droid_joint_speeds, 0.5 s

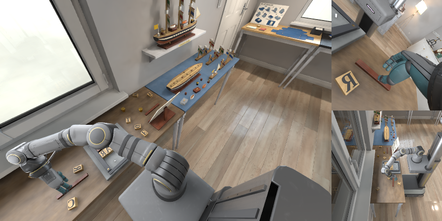R joints -11 76 61 51 -30 97 -122, 398 310 55, 0 -1 -100, -100 6 0, 25, tips 13 21 104, 18 58 105, 4 58 105. Torso joints 488. Base. Head -48 50. Camera -8 102 697, 43 -49 -76, -75 -67 0

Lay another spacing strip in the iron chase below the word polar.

[-0.04, 0.16, -0.08, -0.07, -0.06, -0.10, -0.13, 0.70, 0.000, 0.000, 0.000, 0.000, 0.000, 0.000, 0.000, 0.000, 0.000, 0.000, 0.000, 0.000, 0.000, 0.00, 0.00]
